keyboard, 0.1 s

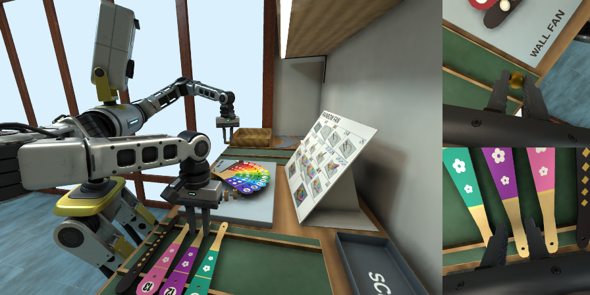R -66 322 422, 0 100 0, -96 0 26, 24. L 24 248 980, 0 100 0, -100 0 -1, 20. Base. Camera 1186, -1 27 96, 100 4 0

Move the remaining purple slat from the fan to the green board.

R> d1 r19 w8 q1 L> x19
